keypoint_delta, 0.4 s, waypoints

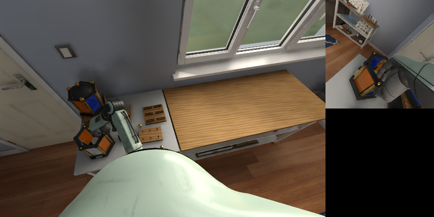R -362 751 341, -4 100 1, -98 -4 -18, 27, tips 19 36 148, 30 82 150, 8 82 150, -14 52 67. Base. Camera 1667, 0 82 57, 100 0 0

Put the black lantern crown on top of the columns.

R500503499485499497514500503t502516495i500492498m500490496r500500500 B500500500
